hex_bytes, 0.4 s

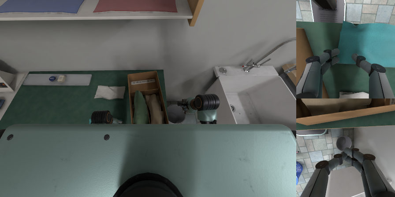R 233 613 214, -5 97 25, 0 -25 97, 0, tips 0 -4 145, 12 5 146, -12 4 146. L -228 716 113, 0 100 0, -100 0 -1, 30, tips 0 24 146, 12 -23 146, -12 -23 147. Base. Head 0 66. Camera 770, 0 91 41, 100 0 0

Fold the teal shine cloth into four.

800800800800800800FEF80080080080080080080080080082479F8EB7FF8048A2C3C800800800800800800800800800800800800800800
